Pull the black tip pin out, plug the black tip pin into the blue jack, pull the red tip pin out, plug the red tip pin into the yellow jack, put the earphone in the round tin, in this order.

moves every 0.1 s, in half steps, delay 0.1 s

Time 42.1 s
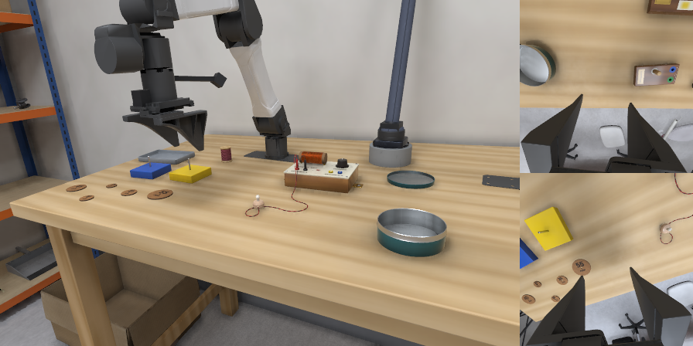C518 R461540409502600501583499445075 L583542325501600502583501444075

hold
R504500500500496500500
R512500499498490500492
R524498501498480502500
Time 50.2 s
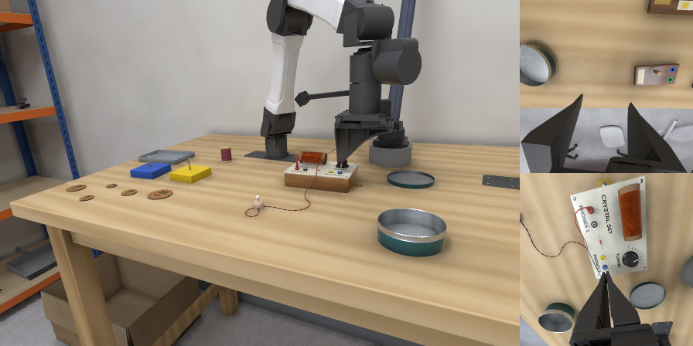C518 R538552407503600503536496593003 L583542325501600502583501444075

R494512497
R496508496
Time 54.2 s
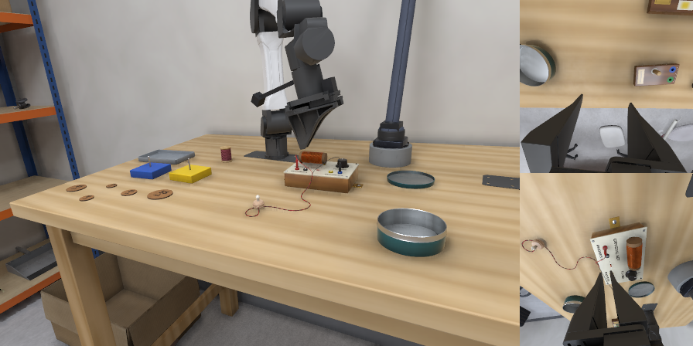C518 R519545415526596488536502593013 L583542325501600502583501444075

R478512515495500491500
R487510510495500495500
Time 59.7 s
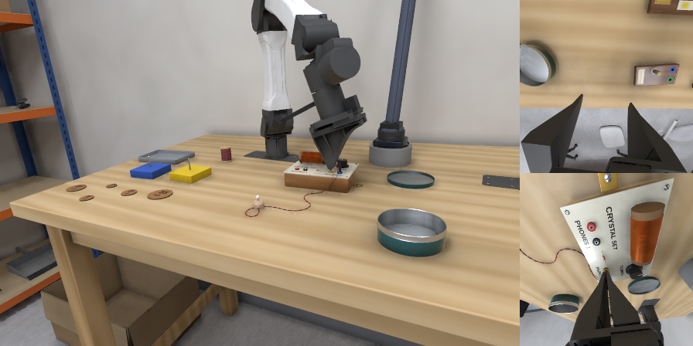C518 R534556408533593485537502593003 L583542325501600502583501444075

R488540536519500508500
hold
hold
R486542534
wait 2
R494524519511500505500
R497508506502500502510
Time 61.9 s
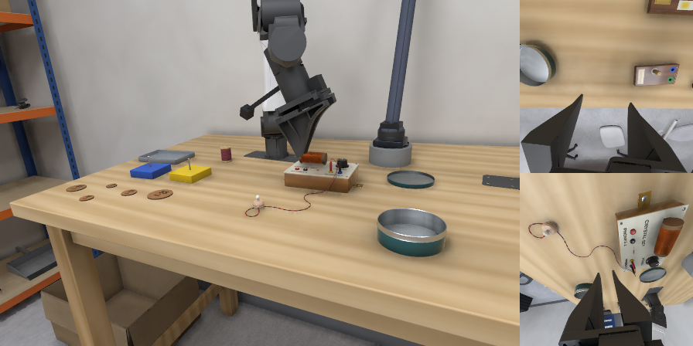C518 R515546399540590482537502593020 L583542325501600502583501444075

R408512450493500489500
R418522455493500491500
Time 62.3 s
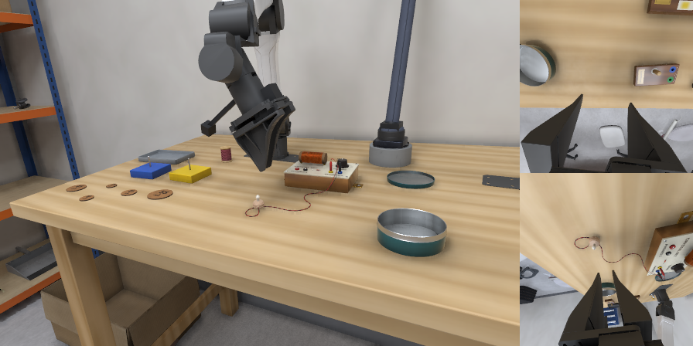C518 R499548390545587478537505593020 L583542325501600502583501444075

R481540494500500496500
R494530501
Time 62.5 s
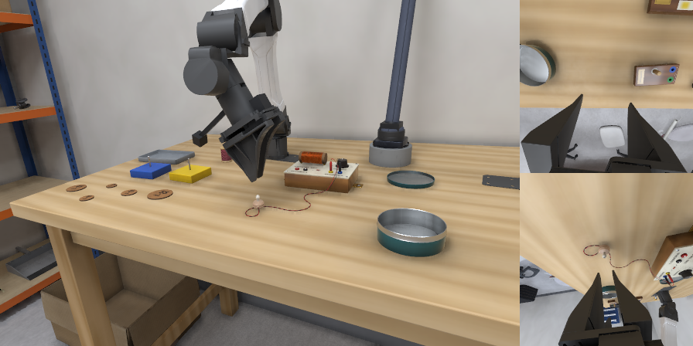C518 R495553388546585476537505593020 L583542325501600502583501444075

R498522502
hold
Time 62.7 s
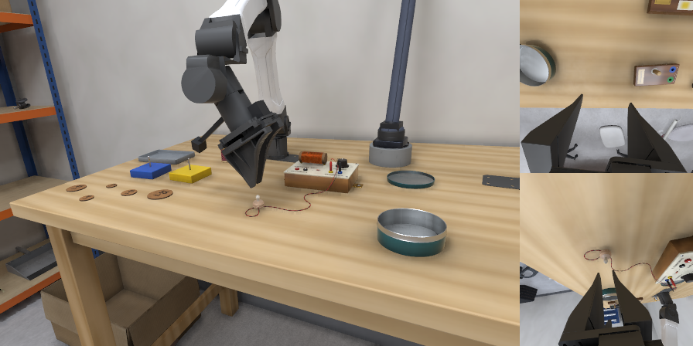C518 R494555388547585476537505593020 L583542325501600502583501444075

hold
hold
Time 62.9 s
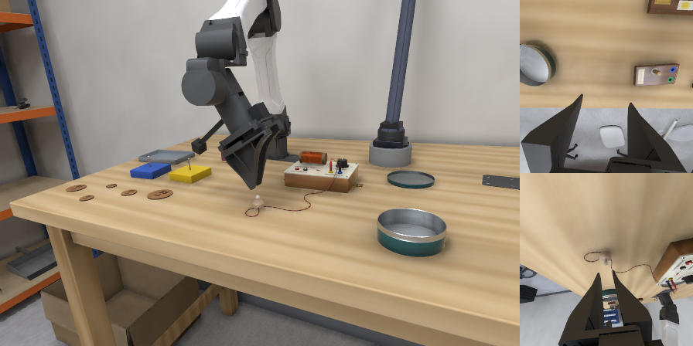C518 R494556388547585476537505593020 L583542325501600502583501444075

R504520502
R506532503502500500500
R504536504
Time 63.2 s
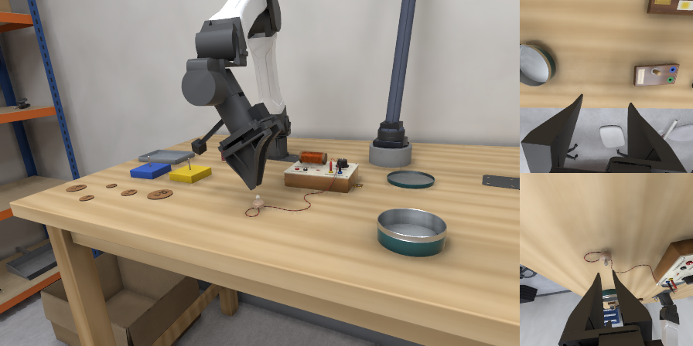C518 R495557388547585476537505593020 L583542325501600502583501444075

R504530502
R504522500
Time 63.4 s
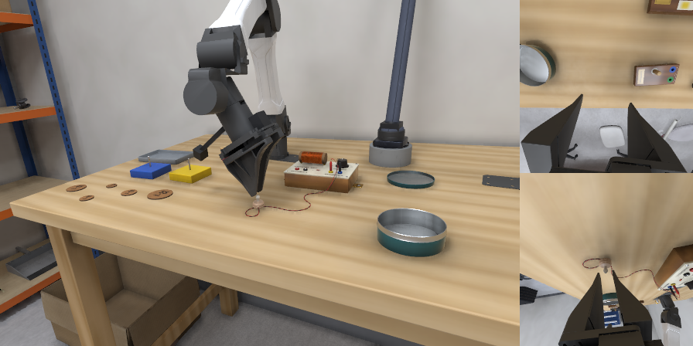C518 R495560388547585477538504593020 L583542325501600502583501444075

R502516500
hold
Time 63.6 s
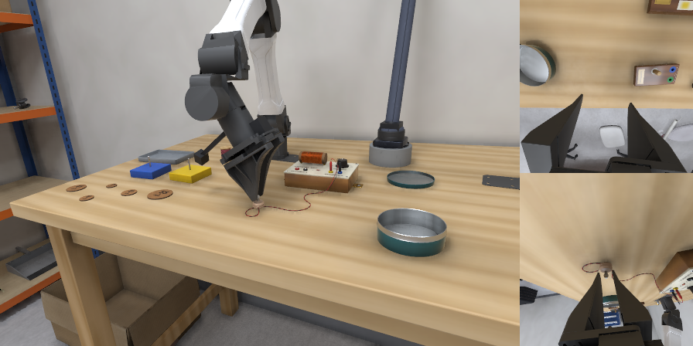C518 R495562388547585477538505593020 L583542325501600502583501444075

R502508502
hold
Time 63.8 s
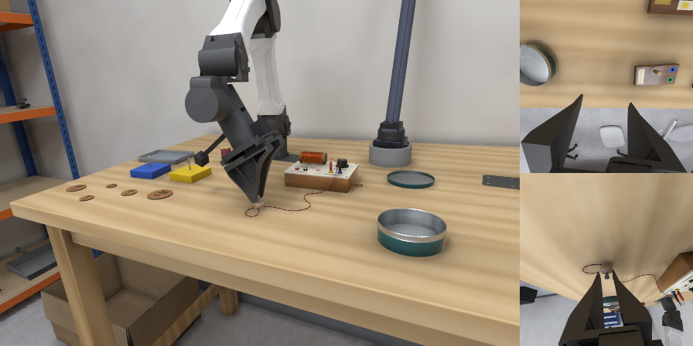C518 R495563388547585476538505593020 L583542325501600502583501444075

R504506502502500500497
hold
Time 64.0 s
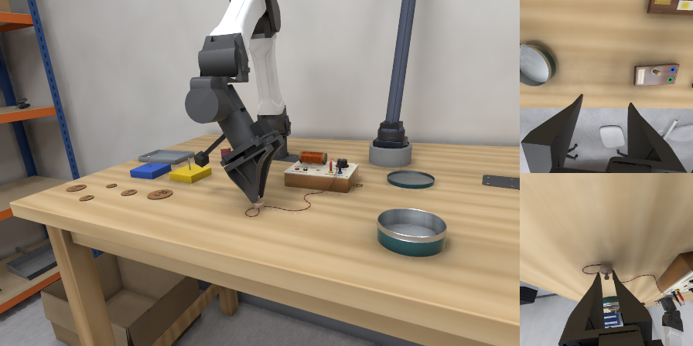C518 R495563388547585477538505593020 L583542325501600502583501444075

hold
R500506502502500500497
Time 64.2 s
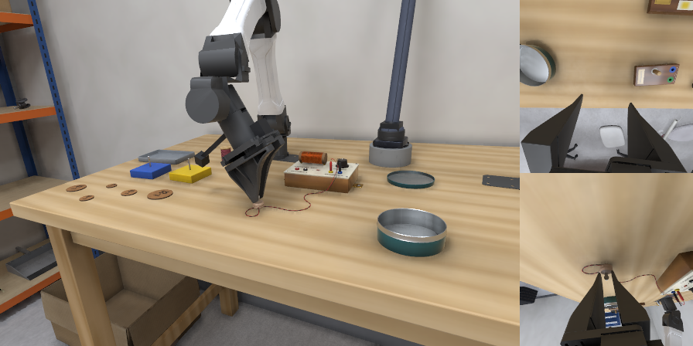C518 R495563388547585477538505592017 L583542325501600502583501444075

hold
R504506502502498500497
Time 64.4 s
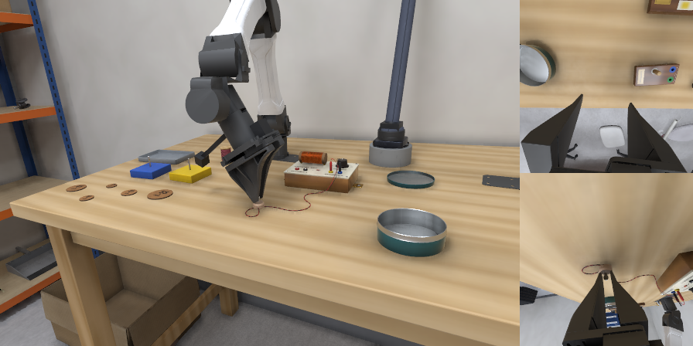C518 R495563388547585477538504592014 L583542325501600502583501444075

hold
R500506500500500500497
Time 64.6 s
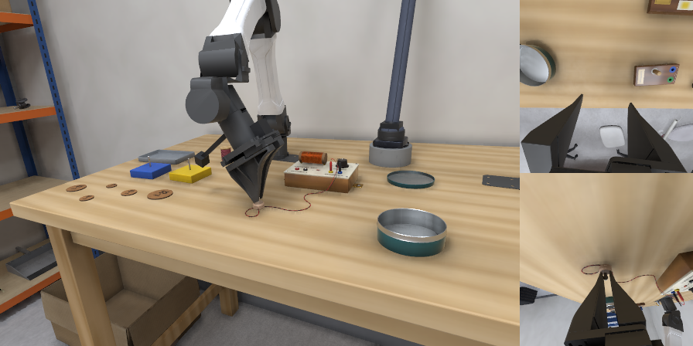C518 R495563388547585477537504593011 L583542325501600502583501444075

hold
R502508500502498502497
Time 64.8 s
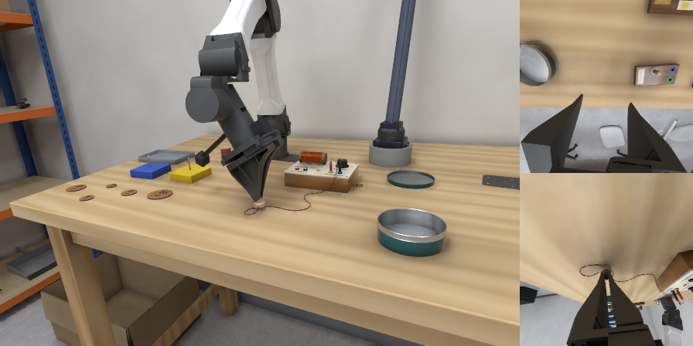C518 R495563388547585476538505592007 L583542325501600502583501444075

hold
hold
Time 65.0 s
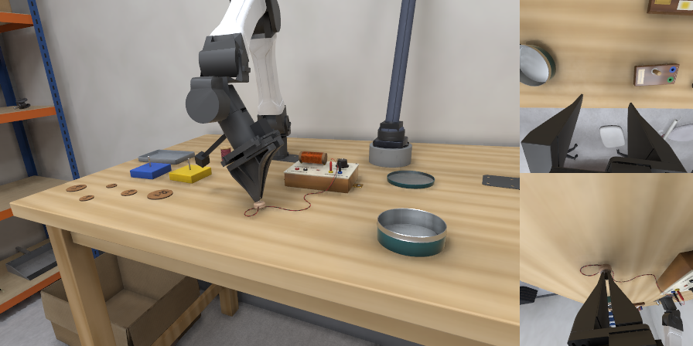C518 R496563388547585477538505593006 L583542325501600502583501444075

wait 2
R500486502502500500500
R502466502
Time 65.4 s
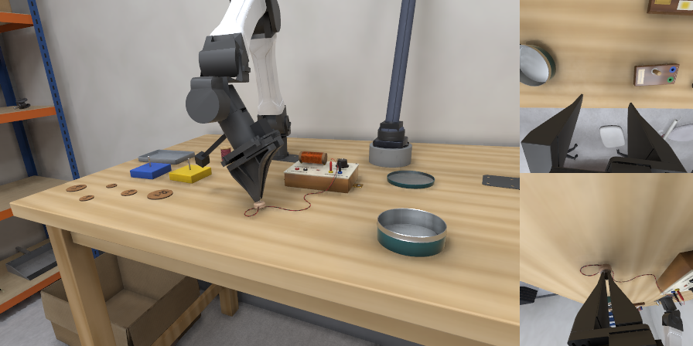C518 R495563388547585477538505592006 L583542325501600502583501444075

R512442497
R520428486
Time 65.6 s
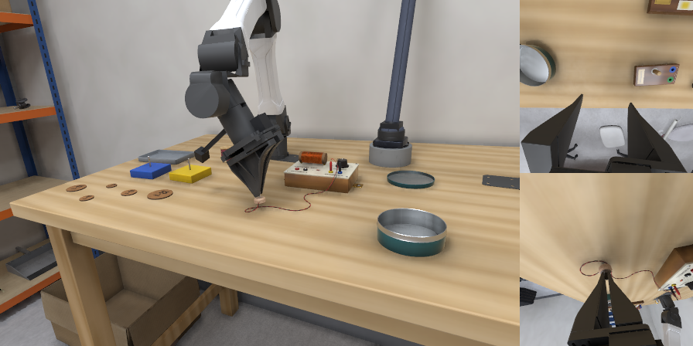C518 R496560388547585478538503593006 L583542325501600502583501444075

R546442462
R570468444496500502500
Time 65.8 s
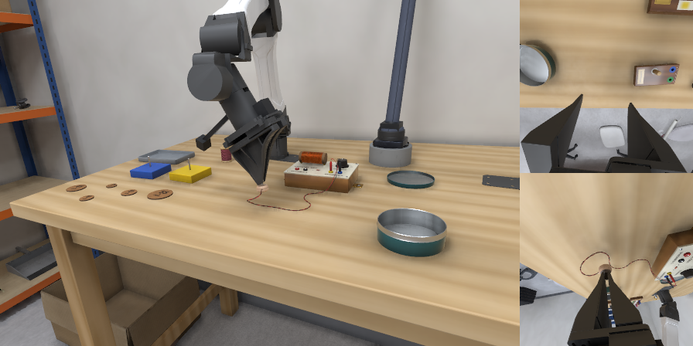C518 R498552386547585478538503593006 L583542325501600502583501444075

R587490437
R590502439500500500500
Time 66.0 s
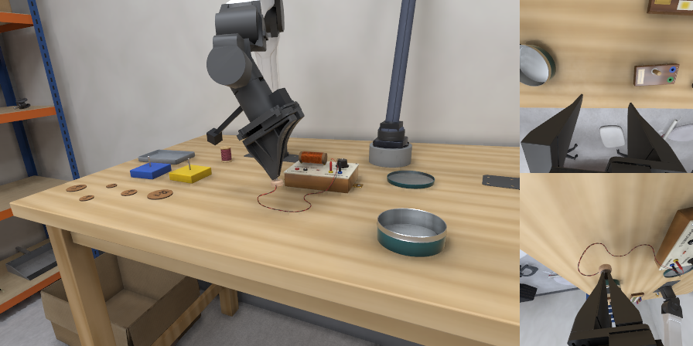C518 R506550380547585477537505593006 L583542325501600502583501444075

R592506439
R592504441
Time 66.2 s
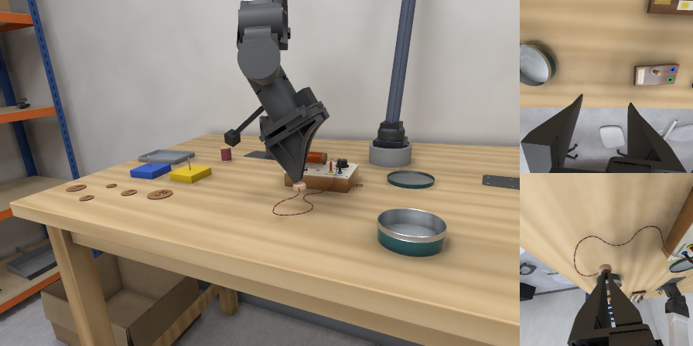C518 R513550376547585477537505593006 L583542325501600502583501444075

R592502443502498502500
R592502445504498502500
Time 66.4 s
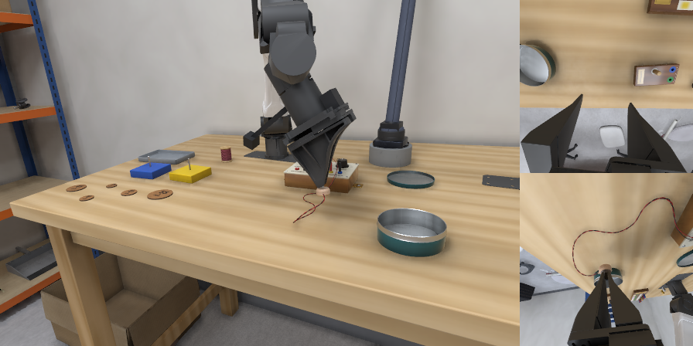C518 R524550369547585477537504593006 L583542325501600502583501444075

R592504445
R591506449
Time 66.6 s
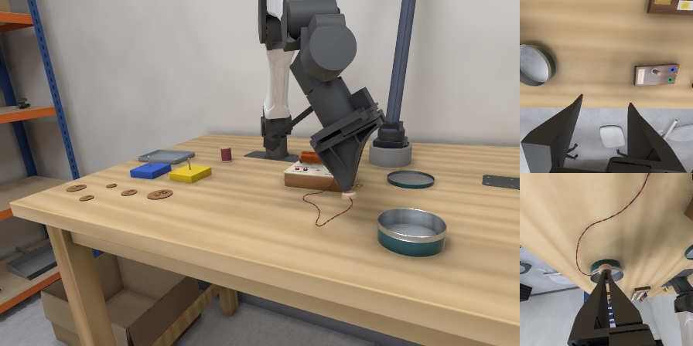C518 R533550363547585478537503593006 L583542325501600502583501444075

R579506456
R562508465502500502500
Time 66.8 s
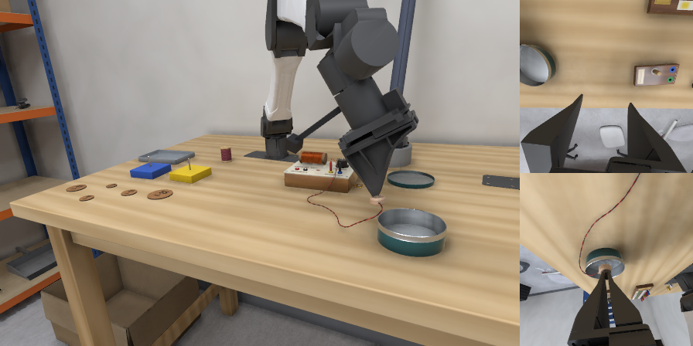C518 R542550358547585478537503593006 L583542325501600502583501444075

R545512473
R532516482
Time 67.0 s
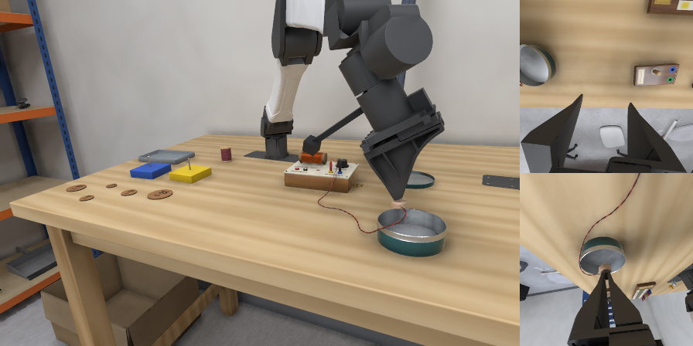C518 R548551354547586479537503593006 L583542325501600502583501444075

R519516488
R511516491500500500500
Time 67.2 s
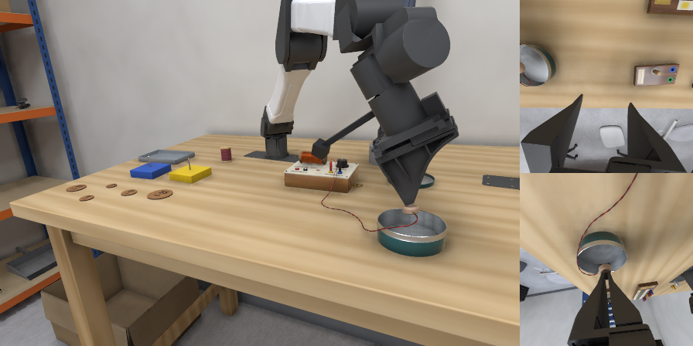C518 R550552353547586479536503593006 L583542325501600502583501444075

R505512493
hold
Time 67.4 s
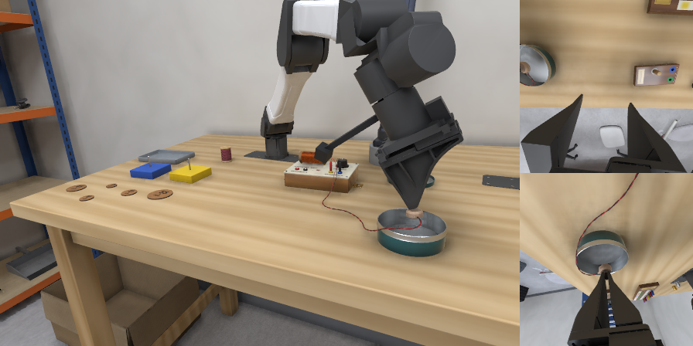C518 R551553352547586479536503593006 L583542325501600502583501444075

hold
R498516498498500502500
R496528496
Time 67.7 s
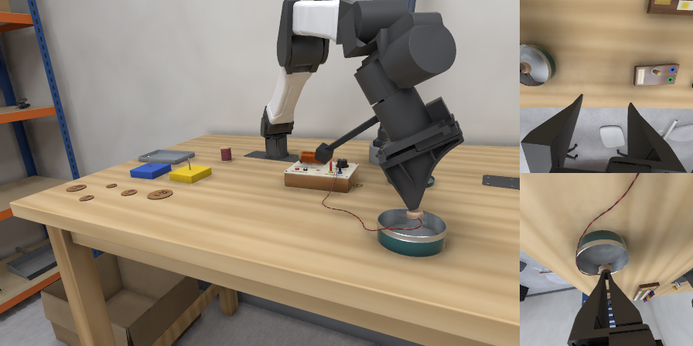C518 R551553352547585479536503593006 L583542325501600502583501444075

R500538500498500500500
R502534500498500500500
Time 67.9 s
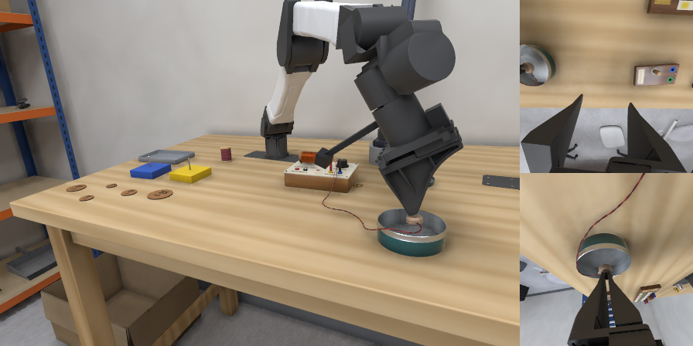C518 R550556351547586478537504593006 L583542325501600502583501444075

R502526500
R502512498
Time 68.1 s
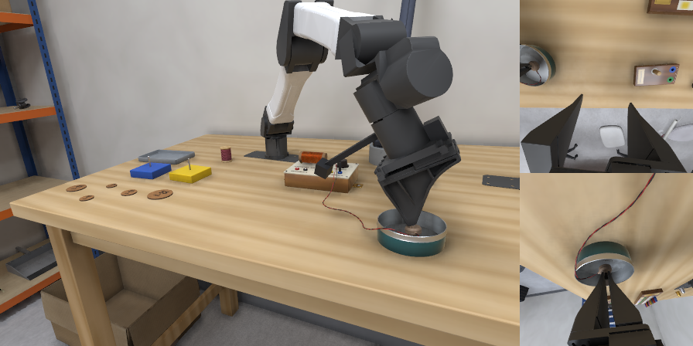C518 R551560352547586478537504593006 L583542325501600502583501444075

R500506496
hold
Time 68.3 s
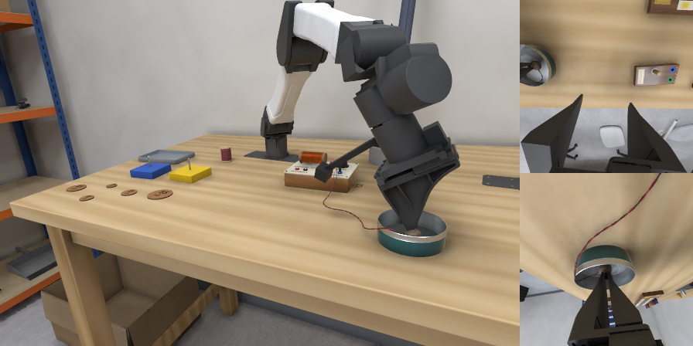C518 R551561352547586478536504593006 L583542325501600502583501444075

hold
R500502500500500500516
R500500502
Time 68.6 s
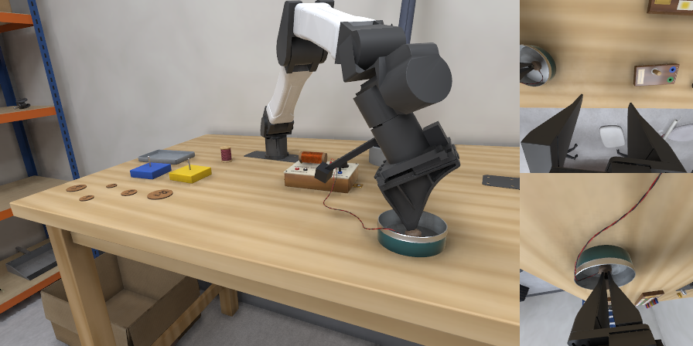C518 R551561351547585478537504593006 L583542325501600502583501444075

R502500504
R500496502
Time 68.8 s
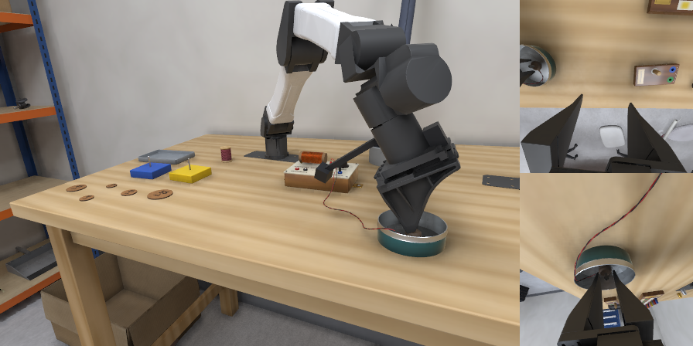C518 R551561352547585478536504593022 L583542325501600502583501444075

R500486500500500500500
R498478502
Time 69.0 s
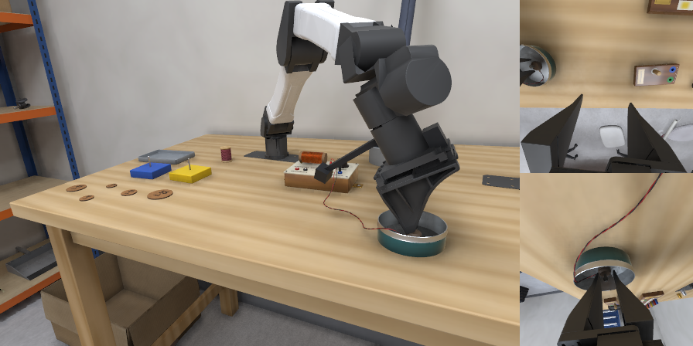C518 R551561352547586478536504593022 L583542325501600502583501444075

R500462502
R502454502
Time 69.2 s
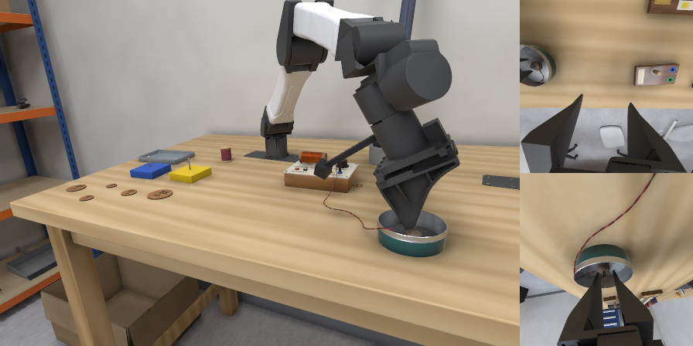C518 R550559352547586478537503593022 L583542325501600502583501444075

R504446500500500500500
R504442500
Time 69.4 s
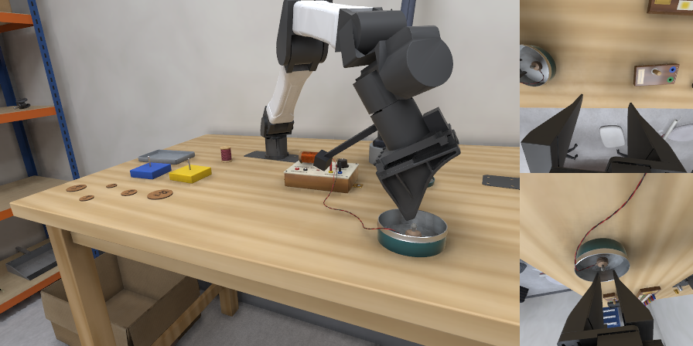C518 R550555352547586479537503593022 L583542325501600502583501444075

R500448500
R500462502
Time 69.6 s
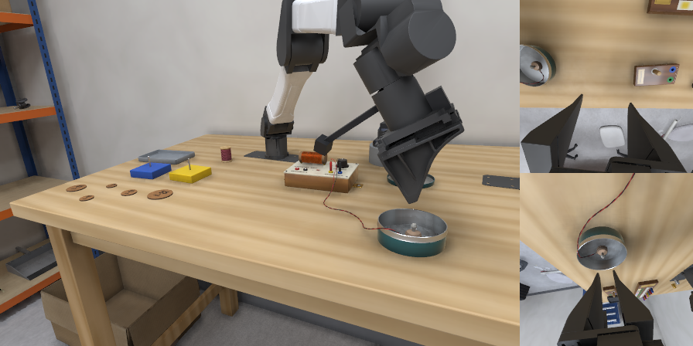C518 R551548352547585478537504593022 L583542325501600502583501444075

R498478502
R502488502
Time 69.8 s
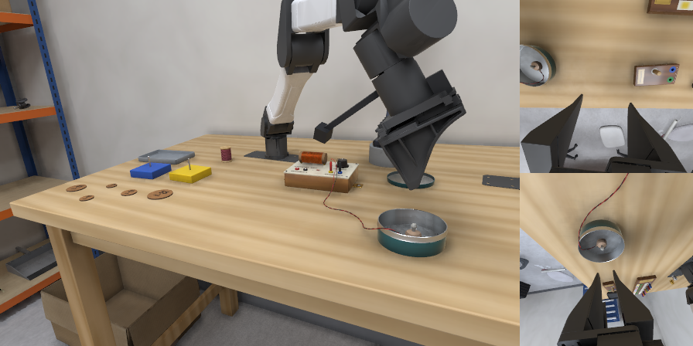C518 R550544352547585477537504593022 L583542325501600502583501444075

hold
hold
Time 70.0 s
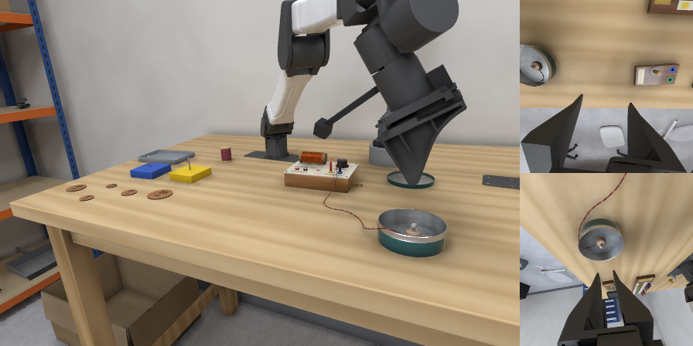C518 R551543352547586478537504593022 L583542325501600502583501444075

hold
R500502500
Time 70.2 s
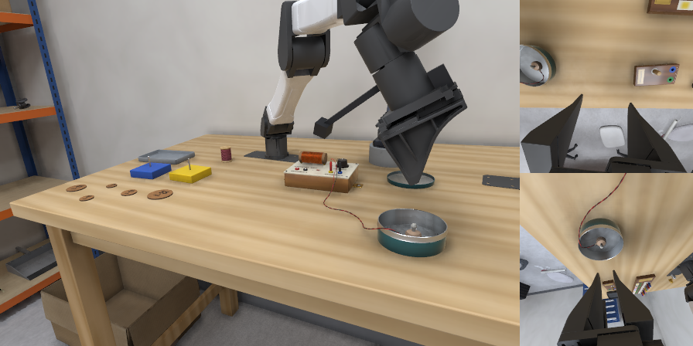C518 R551543352547586478537504593022 L583542325501600502583501444075

hold
hold
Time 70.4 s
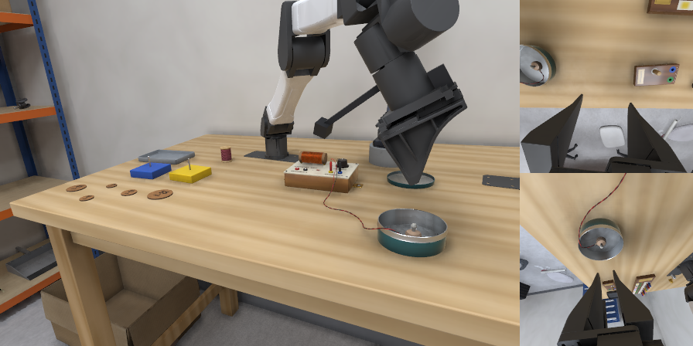C518 R550543352547586478537504593022 L583542325501600502583501444075

hold
hold
